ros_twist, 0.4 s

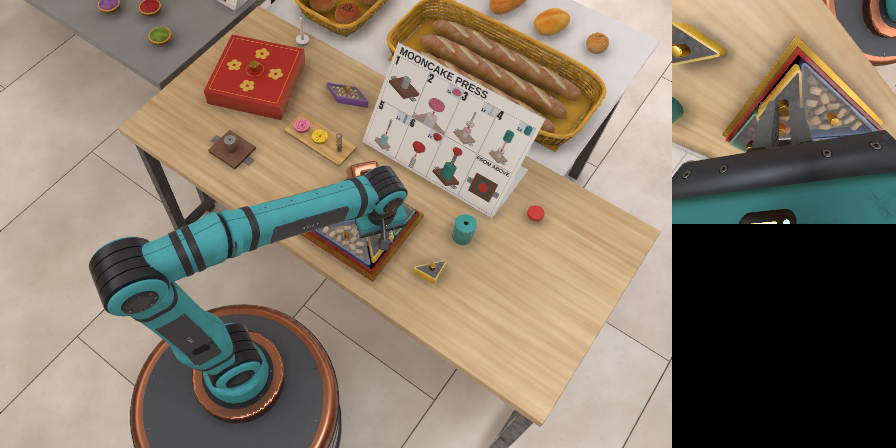R 358 -323 94, 0 0 -100, -51 86 0, 13. Base. Camera -411 -443 1536, 47 14 -87, 25 -97 -2

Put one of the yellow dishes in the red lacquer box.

twist: {linear: {x: 0.000, y: 0.003, z: -0.011}, angular: {x: -0.01, y: -0.03, z: 0.00}}
gripper: {position: 0.000}
cmd_vel: {linear: {x: 0.000, y: 0.000}, angular: {z: 0.000}}
